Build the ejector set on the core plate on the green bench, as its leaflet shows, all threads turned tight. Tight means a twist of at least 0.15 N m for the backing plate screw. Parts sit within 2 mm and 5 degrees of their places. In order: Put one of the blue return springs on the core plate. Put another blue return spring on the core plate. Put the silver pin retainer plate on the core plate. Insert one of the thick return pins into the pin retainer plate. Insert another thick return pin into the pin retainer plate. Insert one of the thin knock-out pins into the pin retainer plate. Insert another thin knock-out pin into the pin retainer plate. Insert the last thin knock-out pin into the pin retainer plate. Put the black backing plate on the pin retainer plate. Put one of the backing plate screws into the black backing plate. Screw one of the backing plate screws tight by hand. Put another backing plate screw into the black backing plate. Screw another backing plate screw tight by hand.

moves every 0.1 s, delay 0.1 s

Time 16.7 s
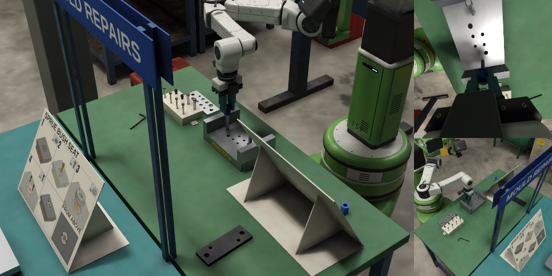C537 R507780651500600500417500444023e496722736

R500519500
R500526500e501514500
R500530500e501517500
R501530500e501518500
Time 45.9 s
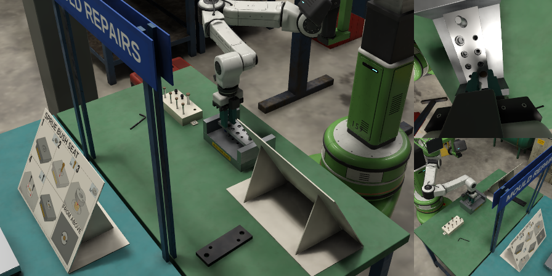C537 R508788643500600500417500444023e495723729

R484476522500500500503
R476488532
R471499539e511500539
R469504542e513502539
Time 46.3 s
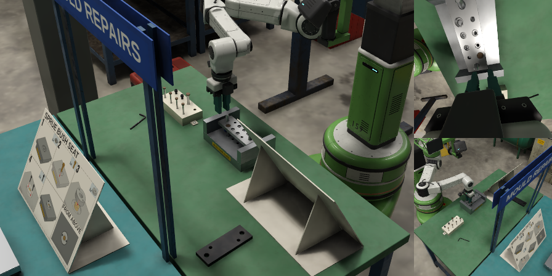C537 R501780652500600500417500444023e497717739

R469505542e515503539
R469506542e516503535
R468505541
R469504541
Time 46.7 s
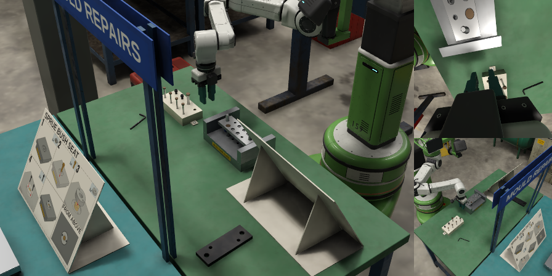C537 R488782671501600499417500444026e504719755

R470505540
R472506538e513503520
R477510530e510504515
R486514519e505507507
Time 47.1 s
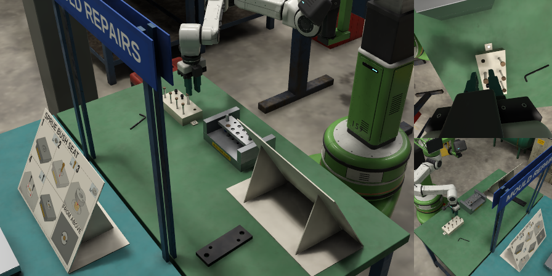C537 R475784688501600500417500444026e511721766

R494515509e501508504
R498511503
R499506500
R500503499
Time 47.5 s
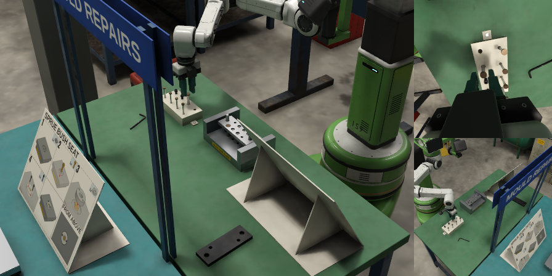C537 R471790693501600500417500444026e512724769

hold
hold
R500500500500500500474
hold
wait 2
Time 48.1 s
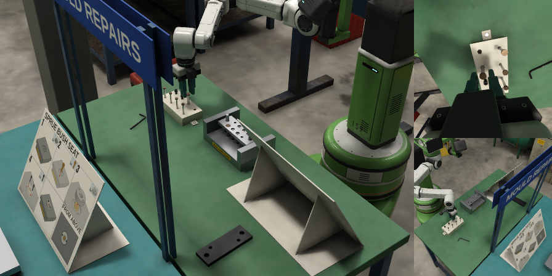C537 R471791693500600500417500444026e512724769

hold
hold
R501498500
R501492500
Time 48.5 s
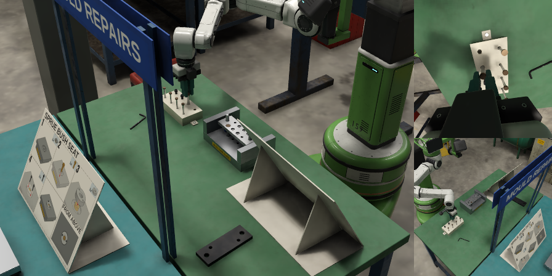C537 R471791693500600500417500444014e512724769

R500484500
R500476500
R501470500
R508465495e501478499
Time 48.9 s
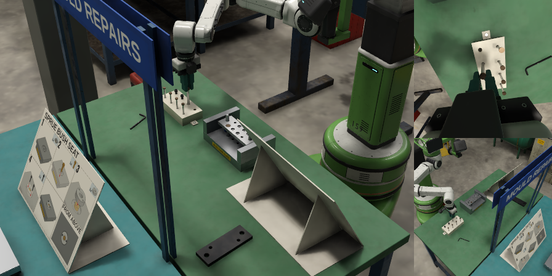C537 R471783693500600500417500444014e512721769

R517464490e501474497
R529474482
R538486476
R542493471
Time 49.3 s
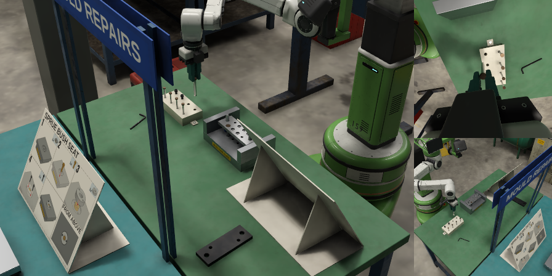C537 R480771687500600500417500444014e513712768

R542495469e490491483
R540496467e487490476
R539496465e485491471
R536496463e484491466
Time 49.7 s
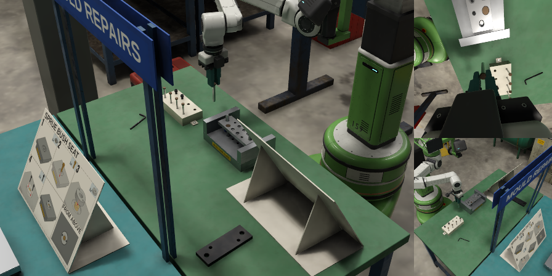C537 R498768673500600500417500444014e508708761

R534495461
R532495459
R531496458
R528496457e488493449
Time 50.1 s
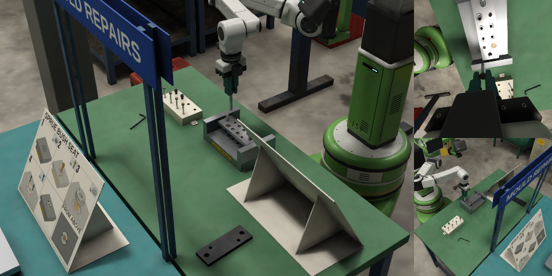C537 R512767656500600500417500444014e501705744

R525495456e491492449
R522496457e494495449
R520499461e497497454
R514506472
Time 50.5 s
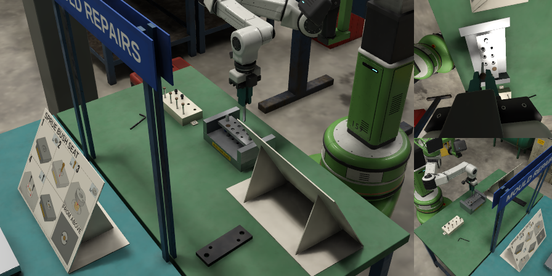C537 R522765637500600500417500444014e496702722

R507513484
R503513494
R501508499
R500504500
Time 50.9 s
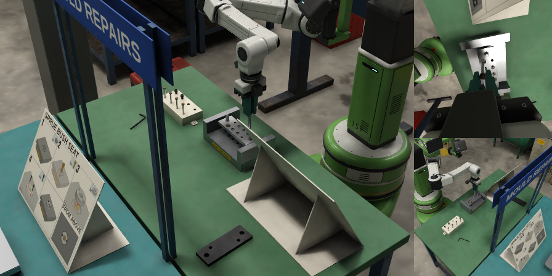C537 R525770631500600500417500444014e495704712

hold
hold
hold
R499504500
R499509500
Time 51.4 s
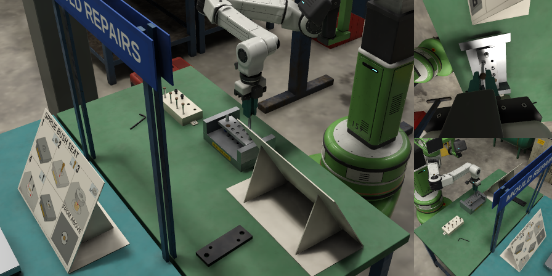C537 R525771631500600500417500444014e495705712

R500513500
R501516500
R501522500
R500525500e498512498
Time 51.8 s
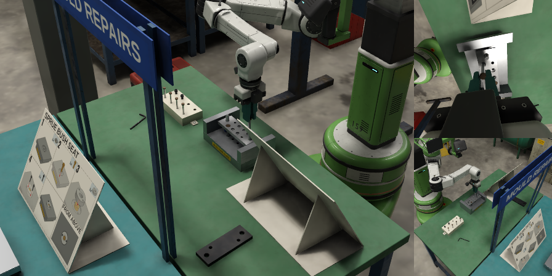C537 R525776631500600500417500444014e495709711

R500525500
R500522501
R500518501
R500514500
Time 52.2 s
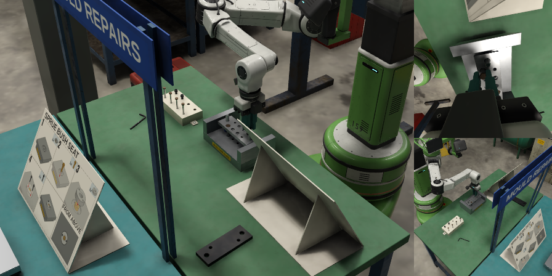C537 R525787631501600500417500444014e494715710

R500508500
hold
hold
R500500500500500500510
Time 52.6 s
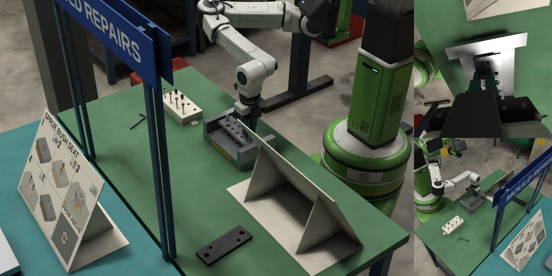C537 R525791631500600500417500444014e493718710

R500500500500500500509
hold
hold
R500498500
R500491501
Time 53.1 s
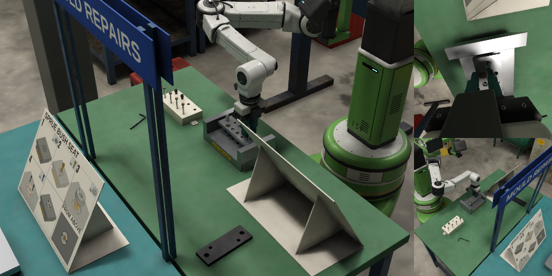C537 R525791631500600500417500444023e493718710

R499482502
R493474506
R484472512
R472481522e503486532
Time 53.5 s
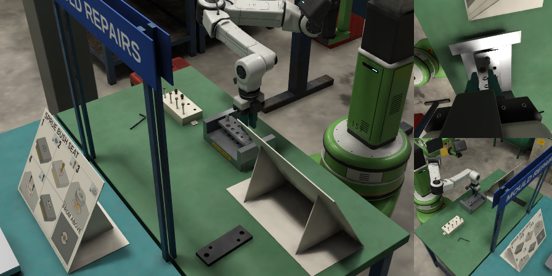C537 R524784632500600500417500444023e494714713

R463494529e504493539
R459502531e505499540
R459504532
R459504532
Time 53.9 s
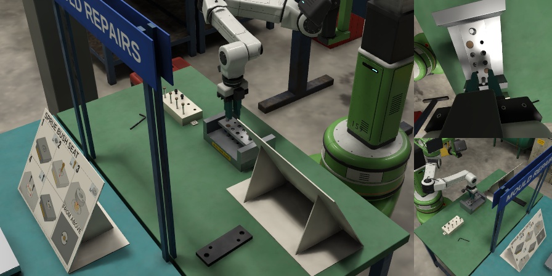C537 R509780643500600500417500444023e496710728

R459504532
R459504531e508503528
R459504532e509500527
R459504532
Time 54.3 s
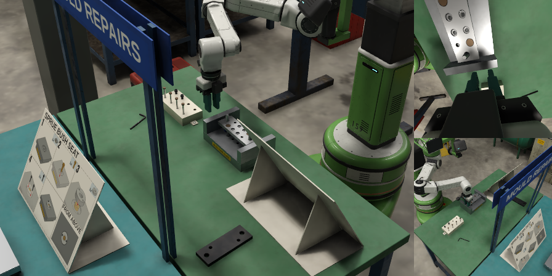C537 R492782657501600500417500444023e499713743

R459504532
R461504530
R465506527e505504512
R475512519
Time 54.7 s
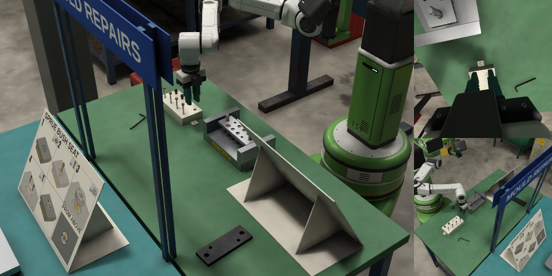C537 R474784671501600500417500444023e503715752

R486516510
R495514504
R499508501
R500504500
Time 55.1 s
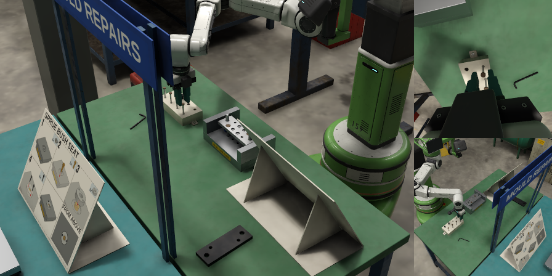C537 R467789677501600500417500444023e503718754

hold
R500500500
hold
hold
R500500500500500500477
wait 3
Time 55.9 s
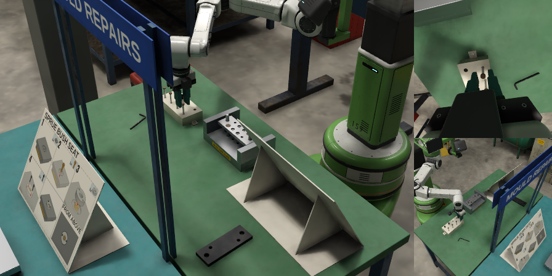C537 R467791677500600500417500444023e503719754

hold
hold
hold
hold
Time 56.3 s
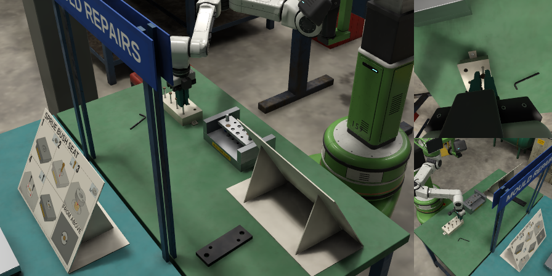C537 R467791677500600500417500444010e503719754

R501495500
R501487500
R500477500
R500468500e502478499
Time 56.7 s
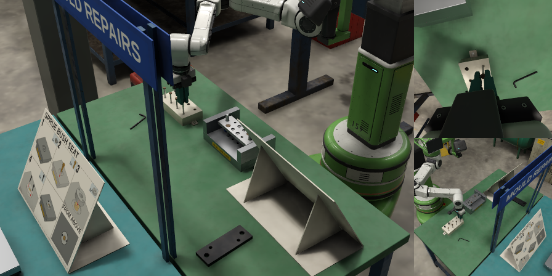C537 R467788677500600500417500444010e503718754

R507463495
R517463486
R528471476
R537482468e495485482
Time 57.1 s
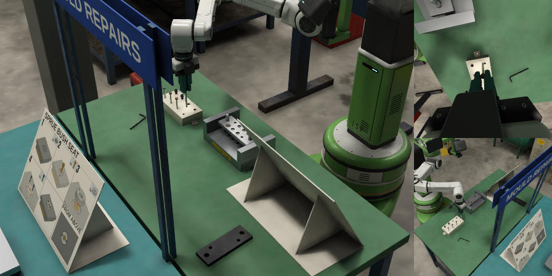C537 R472772673500600500417500444010e504709753

R542491464e493488477
R543494464e492491473
R543494464500500500500e492492471
R543493464e493490468
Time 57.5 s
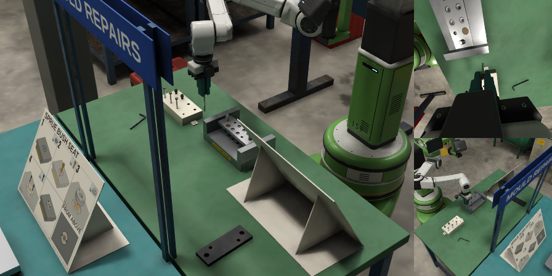C537 R489768657500600500417500444010e501703744

R542493465
R541494466
R534500471
R523509480
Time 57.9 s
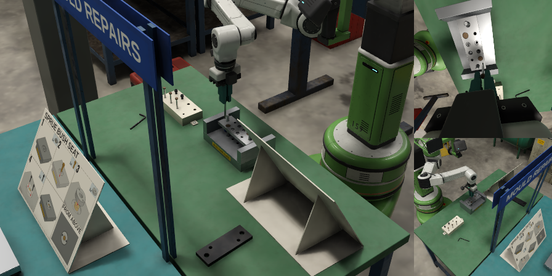C537 R507765642500600500417500444010e498700729

R512513490e497504487
R505511496
R501507499
hold
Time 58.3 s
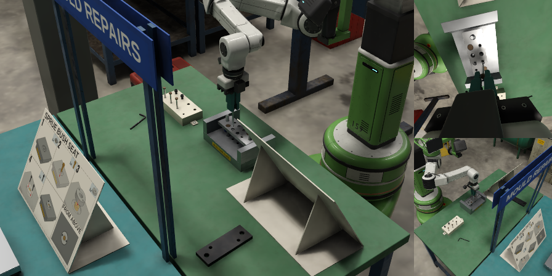C537 R512770638500600500417500444010e497701722

hold
hold
R500504501
R500510501
R500514500
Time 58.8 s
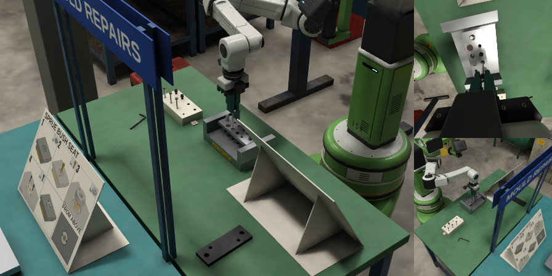C537 R511771638500600500417500444010e496702722

R500516499
R501521500
R500525500e497514499
R500525500e498512497
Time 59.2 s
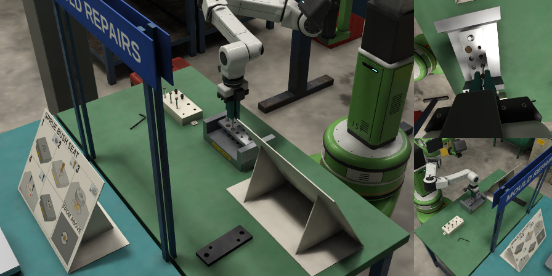C537 R511779638500600500417500444010e495707722

R500523500
R500519501
R500515501
R500508500
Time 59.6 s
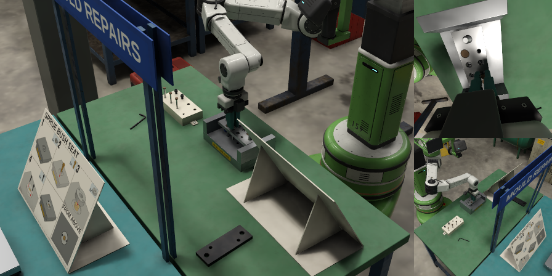C537 R511789638500600500417500444010e494713721

hold
hold
R500500500500500500510
R500500500500500500509
hold
